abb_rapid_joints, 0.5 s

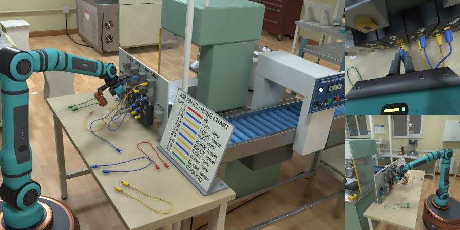R joints -9 1 111 -15 41 -144, 742 68 110, 48 -9 -87, -30 -95 -6, 12. Camera -533 -1411 984, 68 59 -44, 68 -73 5
MoveAbsJ [-8.8,0.9,111.5,-14.7,40.8,-143.7], vmax, fine, tool0;
g_MoveTo 12.0;

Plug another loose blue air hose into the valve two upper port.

MoveAbsJ [-8.1,2.5,110.3,-15.7,38.9,-143.4], vmax, fine, tool0;
g_MoveTo 0.0;
